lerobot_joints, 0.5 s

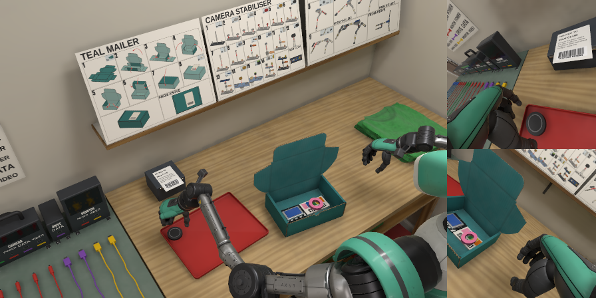R joints 55 73 -56 123 60 -55 38, 476 -214 1017, 6 11 -99, 96 27 9, 33, tips 15 23 125, 21 71 126, 4 71 125, -13 72 122, -27 74 109. L joints 46 38 -24 64 14 -75 56, 611 483 914, 1 0 -100, -60 -80 0, 47, tips 15 -4 125, 15 -88 125, 6 -43 74, -10 -40 66, -21 -39 60. Torso joints 320. Base. Camera -273 661 2019, 69 -29 -66, -40 -92 -2
{"right_j1.pos": 54.8, "right_j2.pos": 73.3, "right_j3.pos": -56.2, "right_j4.pos": 122.9, "right_j5.pos": 59.9, "right_j6.pos": -54.9, "right_j7.pos": 37.7, "right_grip.pos": 34, "right_thumb_x.pos": 15.0, "right_thumb_y.pos": 23.1, "right_thumb_z.pos": 124.6, "right_index_x.pos": 20.8, "right_index_y.pos": 71.1, "right_index_z.pos": 125.6, "right_middle_x.pos": 3.9, "right_middle_y.pos": 71.2, "right_middle_z.pos": 125.2, "right_ring_x.pos": -12.8, "right_ring_y.pos": 71.9, "right_ring_z.pos": 121.6, "right_little_x.pos": -27.1, "right_little_y.pos": 74.0, "right_little_z.pos": 109.3, "left_j1.pos": 45.9, "left_j2.pos": 38.3, "left_j3.pos": -24.2, "left_j4.pos": 63.6, "left_j5.pos": 14.4, "left_j6.pos": -75.3, "left_j7.pos": 55.8, "left_grip.pos": 49, "left_thumb_x.pos": 15.5, "left_thumb_y.pos": -3.8, "left_thumb_z.pos": 124.8, "left_index_x.pos": 15.2, "left_index_y.pos": -88.1, "left_index_z.pos": 125.4, "left_middle_x.pos": 6.0, "left_middle_y.pos": -43.4, "left_middle_z.pos": 74.2, "left_ring_x.pos": -10.2, "left_ring_y.pos": -40.5, "left_ring_z.pos": 66.3, "left_little_x.pos": -21.4, "left_little_y.pos": -38.8, "left_little_z.pos": 60.1, "t1.pos": 320.5, "forward.pos": 0.0, "left.pos": 0.0, "turn_left.pos": 0.0}

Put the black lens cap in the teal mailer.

{"right_j1.pos": 54.8, "right_j2.pos": 73.3, "right_j3.pos": -56.2, "right_j4.pos": 122.9, "right_j5.pos": 59.9, "right_j6.pos": -54.9, "right_j7.pos": 37.7, "right_grip.pos": 35, "right_thumb_x.pos": 15.1, "right_thumb_y.pos": 23.0, "right_thumb_z.pos": 124.7, "right_index_x.pos": 20.9, "right_index_y.pos": 71.9, "right_index_z.pos": 125.3, "right_middle_x.pos": 3.9, "right_middle_y.pos": 71.4, "right_middle_z.pos": 125.2, "right_ring_x.pos": -12.8, "right_ring_y.pos": 72.1, "right_ring_z.pos": 121.7, "right_little_x.pos": -27.2, "right_little_y.pos": 73.8, "right_little_z.pos": 109.3, "left_j1.pos": 44.5, "left_j2.pos": 37.3, "left_j3.pos": -24.7, "left_j4.pos": 61.3, "left_j5.pos": 13.1, "left_j6.pos": -71.9, "left_j7.pos": 57.0, "left_grip.pos": 43, "left_thumb_x.pos": 15.5, "left_thumb_y.pos": -8.6, "left_thumb_z.pos": 124.8, "left_index_x.pos": 15.2, "left_index_y.pos": -82.7, "left_index_z.pos": 125.5, "left_middle_x.pos": 6.0, "left_middle_y.pos": -43.4, "left_middle_z.pos": 74.1, "left_ring_x.pos": -10.2, "left_ring_y.pos": -39.5, "left_ring_z.pos": 66.3, "left_little_x.pos": -21.1, "left_little_y.pos": -38.8, "left_little_z.pos": 59.9, "t1.pos": 320.5, "forward.pos": 0.2, "left.pos": 0.2, "turn_left.pos": 0.0}
